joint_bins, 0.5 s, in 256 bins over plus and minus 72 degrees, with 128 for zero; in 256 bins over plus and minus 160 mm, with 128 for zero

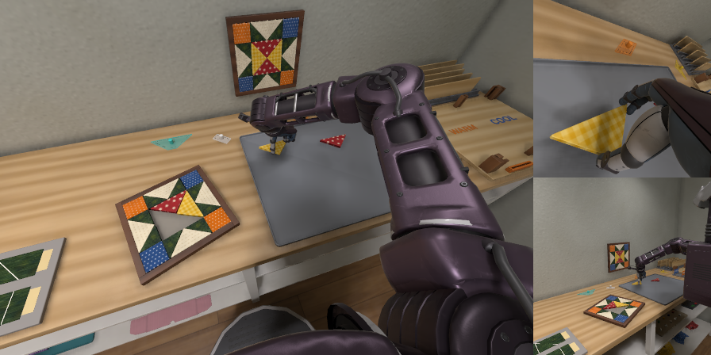R joints 98 30 -123 81 65 -75 115, 600 -217 46, -1 0 -100, 58 -82 0, 65, tips 13 3 104, 21 83 105, 5 77 105, -8 35 52, -17 34 48. Torso joints 625. Base. Head -17 52. Camera 124 -25 520, 59 -18 -78, -29 -96 0

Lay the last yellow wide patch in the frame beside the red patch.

138 126 129 155 121 134 120 157 128 128 128 128 128 128 128 128 128 128 128 128 128 128 128 128 128 128 128 128 128
